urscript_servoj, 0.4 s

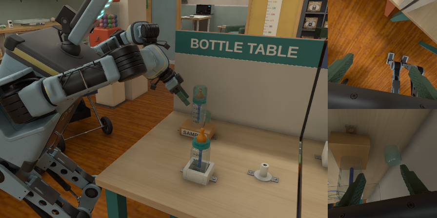R joints 144 -8 -107 82 -106 73 93, 578 120 125, 63 1 -77, -2 100 0, 69. L joints 150 70 -94 122 111 -104 55, 399 328 183, 0 0 -100, 0 -100 0, 110. Torso joints 330. Base. Camera 530 -936 540, -4 91 -40, 100 5 1
servoj([2.5062, -0.1369, -1.8590, 1.4247, -1.8530, 1.2809, 1.6274]) # right
rq_move(96) # right
servoj([2.6266, 1.2156, -1.6415, 2.1317, 1.9302, -1.8072, 0.9551]) # left
rq_move(0) # left
set_torso([0.330])
set_base([0.000, 0.000, 0.0000])

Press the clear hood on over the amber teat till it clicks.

servoj([2.3996, -0.1678, -1.9690, 1.2836, -2.0763, 0.9896, 1.5012]) # right
servoj([2.6274, 1.2156, -1.6409, 2.1316, 1.9311, -1.8078, 0.9555]) # left
